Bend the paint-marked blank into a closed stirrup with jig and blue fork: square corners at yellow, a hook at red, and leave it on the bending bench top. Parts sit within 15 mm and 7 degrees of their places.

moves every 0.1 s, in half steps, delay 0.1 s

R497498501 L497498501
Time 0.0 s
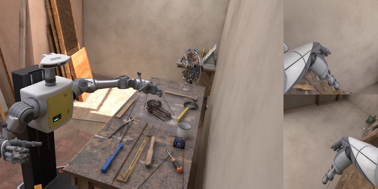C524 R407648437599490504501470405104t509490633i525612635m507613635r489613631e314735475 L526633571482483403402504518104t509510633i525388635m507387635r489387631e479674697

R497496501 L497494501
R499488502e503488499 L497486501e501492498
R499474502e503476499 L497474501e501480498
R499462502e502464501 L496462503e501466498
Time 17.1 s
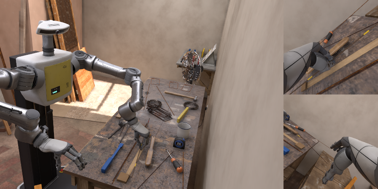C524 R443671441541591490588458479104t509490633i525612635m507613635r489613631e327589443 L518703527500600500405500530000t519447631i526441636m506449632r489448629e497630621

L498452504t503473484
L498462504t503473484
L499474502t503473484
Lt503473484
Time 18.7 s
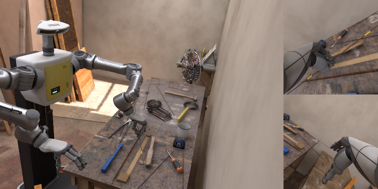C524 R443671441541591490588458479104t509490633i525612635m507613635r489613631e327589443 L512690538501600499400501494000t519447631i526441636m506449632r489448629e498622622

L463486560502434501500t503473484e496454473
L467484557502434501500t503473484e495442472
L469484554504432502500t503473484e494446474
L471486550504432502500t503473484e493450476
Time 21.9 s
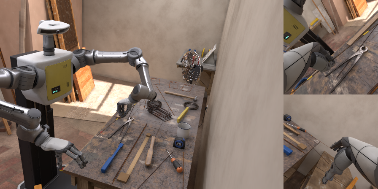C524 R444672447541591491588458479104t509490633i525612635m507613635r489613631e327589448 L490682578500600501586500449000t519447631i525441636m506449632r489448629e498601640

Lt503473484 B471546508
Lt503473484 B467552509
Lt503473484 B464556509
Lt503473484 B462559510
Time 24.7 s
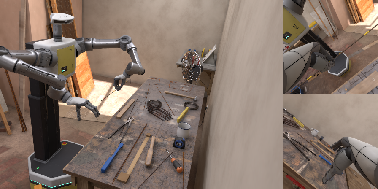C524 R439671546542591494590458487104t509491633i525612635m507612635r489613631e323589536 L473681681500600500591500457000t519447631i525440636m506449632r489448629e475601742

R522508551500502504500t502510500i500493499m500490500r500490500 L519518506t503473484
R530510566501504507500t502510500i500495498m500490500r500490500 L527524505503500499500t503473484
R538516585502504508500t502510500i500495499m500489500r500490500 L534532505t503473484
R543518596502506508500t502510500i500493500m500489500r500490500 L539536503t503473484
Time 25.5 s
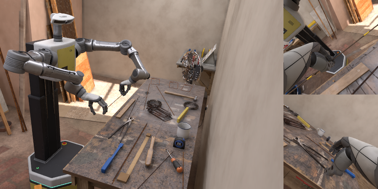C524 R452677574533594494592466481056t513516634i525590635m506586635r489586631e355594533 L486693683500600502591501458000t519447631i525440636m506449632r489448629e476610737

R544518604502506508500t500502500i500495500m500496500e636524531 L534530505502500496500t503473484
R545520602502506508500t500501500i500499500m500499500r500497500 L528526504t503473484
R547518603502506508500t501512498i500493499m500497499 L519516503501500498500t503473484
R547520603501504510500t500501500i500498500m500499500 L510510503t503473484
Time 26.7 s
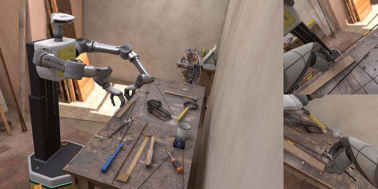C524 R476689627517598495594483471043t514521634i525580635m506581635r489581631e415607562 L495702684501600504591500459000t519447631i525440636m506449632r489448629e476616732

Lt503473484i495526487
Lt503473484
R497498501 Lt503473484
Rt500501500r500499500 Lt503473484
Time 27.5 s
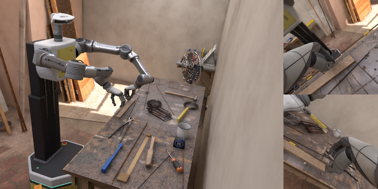C524 R476690628516599495594483471035t514525634i525576635m506577635r489577631e416608563 L495702684501600504591500459000t519447631i525440636m506449632r489448629e476617732

R507536529t500499500i500499500m500499500r500499500 L496516503500502500500t503473484
R507540529t500499500i500498500m500498500r500498500 L496516503t503473484
R505542521501502498500t500503500i500495500m500495500 L496514503t503473484
R502540513t500507498i500496499m500499499 L497510501t503473484
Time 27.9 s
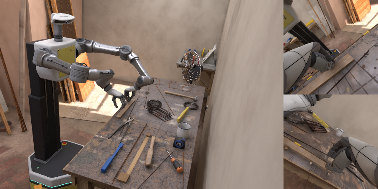C524 R478697633516599495594483471027t515529634i525572635m506572635r489571631e420614568 L495705684501600504591501458000t519447631i525440636m506449632r489448629e476619731

R501534507t502521494i499489497m500495498 Lt503473484
R498532504t500500501i500500501m500499500 Lt503473484
R497524501t499500500i500499500r500497500 Lt503473484i495525488
R497518501t498491503i501505501r499500500 Lt503473484
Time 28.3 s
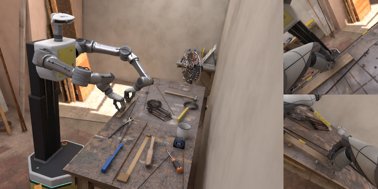C524 R479705635517598495594483470007t517542631i524564634m506568634r489569631e422620570 L495707684501600504591501458000t519447631i525440636m506449632r489448629e476620731

R497508501r500501500 Lt503473484i495526487
Lt503473484
R498498499 Lt503473484
R498498499 Lt503473484
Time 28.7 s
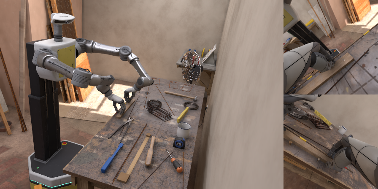C524 R479707635517598495594483470019t516533634i525568635m506569635r489569631e422622571 L495707684501600504591501458000t519447631i525440636m506449632r489448629e476620731

Lt503473484i495525488
Lt503473484i495526487
Lt503473484
Lt503473484
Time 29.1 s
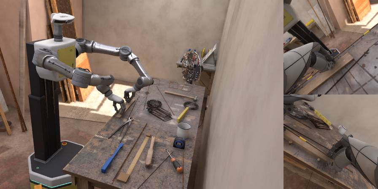C524 R479707635517598495594483470019t516533634i525568635m506569635r489569631e422622571 L495707684501600504591501458000t519447631i526441636m506449632r489448629e476620731

L496498500t503473484
Lt503473484
Lt503473484
Lt503473484
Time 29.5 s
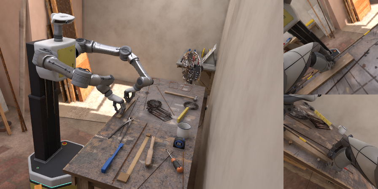C524 R479707635517598495594483470019t516533634i525568635m506569635r489569631e422622571 L495707684501600504591501458000t519447631i526441636m506449632r489448629e476620731

Lt502482491i496517493m500502499
Lt500496498i499504499m500501500
Lt500501500i500499500m500499500r500499500
hold
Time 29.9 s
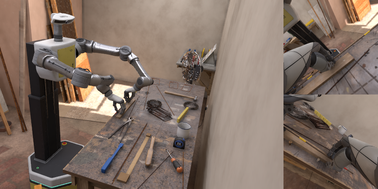C524 R479707635517598495594483470019t516533634i525568635m506569635r489569631e422622571 L495707684501600504591501458000t519447632i527440636m506449632r489448629e476620731

Lm500498500r500498500
Lt500501500i499500499m500498500
L497498501t499504500i499498499m500495500r500495500
Lt498512501i500495499m500490502r500490501
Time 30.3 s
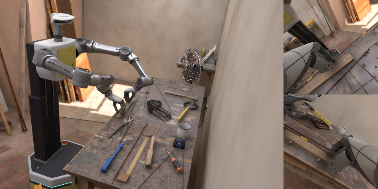C524 R479707635517598495594483470019t516533634i525568635m506569635r489569631e422622571 L495707684501600504591501458000t519448631i526438636m506448631r489446629e476620731

Lt497515503i500495500m500489503r500489502
Lt498513503i499497500m501490503r500492502
Lt499507502m501494502r500496501
Lt499504501r500498500
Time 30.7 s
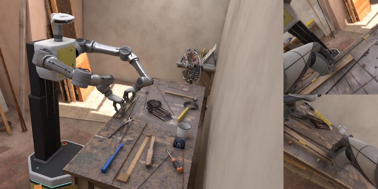C524 R479707635517598495594483470019t516533634i525568635m506569635r489569631e422622571 L495707684501600504591501458012t517462634i526433636m506436634r489435631e476620731

Lt499503500
Lt499503500
hold
Lt500502500
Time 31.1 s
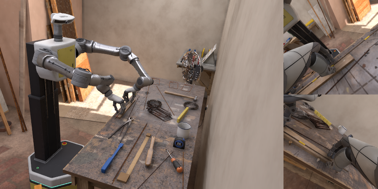C524 R479707635517598495594483470019t516533634i525568635m506569635r489569631e422622571 L495707684501600504591501458017t516466634i525433636m507433635r489433631e476620731

hold
Lt500502500
L496500500498498495500
L494502499493494487500
L492502498488492480500t500501501
L489502499486490479500
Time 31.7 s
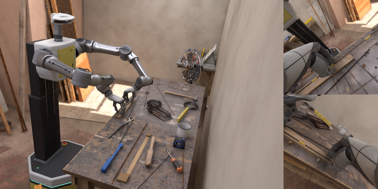C524 R479707635517598495594483470019t516533634i525568635m506569635r489569631e422622571 L495707683505600503591496460018t516467634i525433636m507433635r489433631e476619733

L488502498485488478500
L489502496485488481500
L492500498488492484500t500499500
L494498499
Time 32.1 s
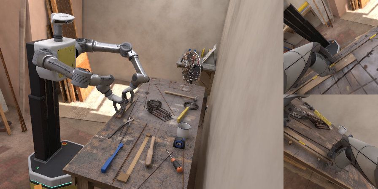C524 R479707635517598495594483470019t516533634i525568635m506569635r489569631e422622571 L494708682521598494592478468019t515468635i525433636m507433635r489433631e476614742

hold
hold
Lt500499500
L500498504
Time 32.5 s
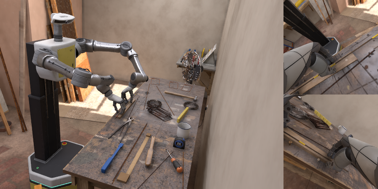C524 R479707635517598495594483470019t516533634i525568635m506569635r489569631e422622571 L494708682524597492592474470018t516467635i525433636m507433635r489433631e476613744

L502496517
L507494533
L513494555
L521496575
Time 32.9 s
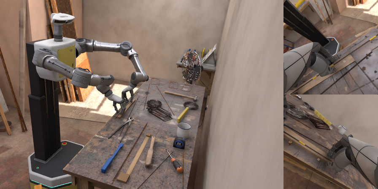C524 R479707635517598495594483470019t516533634i525568635m506569635r489569631e422622571 L494708685524597492592474470017t516466635i525433636m507433635r489433631e476613746

L523498588
L521500587e490494552
L517504573e491498541
L512508554e494504528
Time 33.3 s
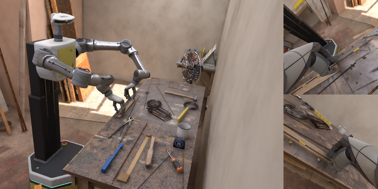C524 R479707635517598495594483470019t516533634i525568635m506569635r489569631e422622571 L499708702524597491592474470017t516466635i525433636m507433635r489433631e473611759

L504508534e496506516
L494508519
L486502508
L484498505
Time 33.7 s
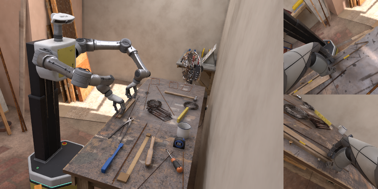C524 R479708635517598495594483470019t516533634i525568635m506569635r489569631e422623571 L501710710524597491592474470017t516466635i525433636m507433635r489433631e472611764

L482498504
L484498505
L487498502
R496498500 L496498500
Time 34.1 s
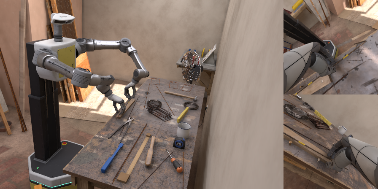C524 R479707635517598495594483470019t516533634i525568635m506569635r489569631e422622571 L498710711524597492592474470017t516466635i525433636m507433635r489433631e471610766

R493498501 L504496497
R490498501 L507496495
R487500502 L507496495
R485500503 L505498496
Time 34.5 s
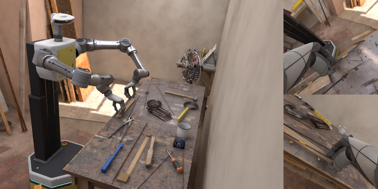C524 R478707635517598495594482470019t516533634i525568635m506569635r489569631e422622571 L498709711524597492592474470017t516466635i525433636m507433635r489433631e472611765

R484500505m500499500
R484500505
R484500505m500498500
R485500503m500497500
